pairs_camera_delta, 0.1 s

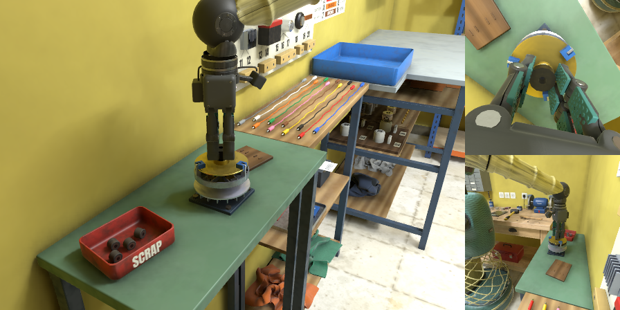R -22 -18 751, 0 89 46, 1 46 -89, 31. Camera 1294, -1 -89 -46

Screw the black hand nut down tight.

position x=-1 y=-1 z=-1 rotation rx=-0.1 ry=+24.3 rz=+12.8 grip=-10
